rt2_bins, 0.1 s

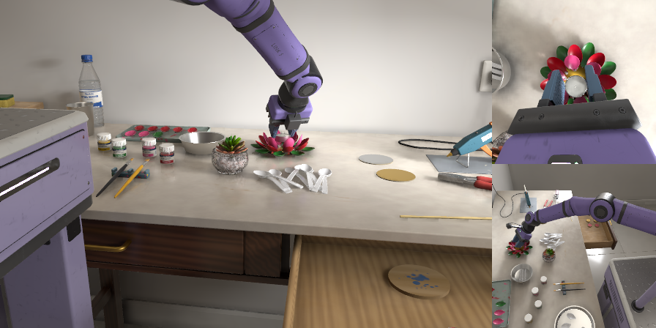R 596 765 169, -26 59 -77, 91 41 0, 37. Camera 688 -347 435, -15 94 -31, 99 16 0

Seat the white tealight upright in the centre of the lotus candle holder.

0 128 128 125 128 128 128 161
